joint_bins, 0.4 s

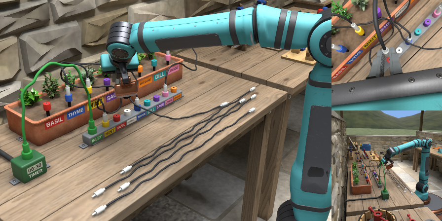R joints -26 -3 105 -38 60 -109, 682 167 997, 55 -33 -77, -51 -86 1, 12. Camera -297 969 1527, 61 -65 -46, -72 -69 1

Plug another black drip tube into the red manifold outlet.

127 130 152 102 103 155 1
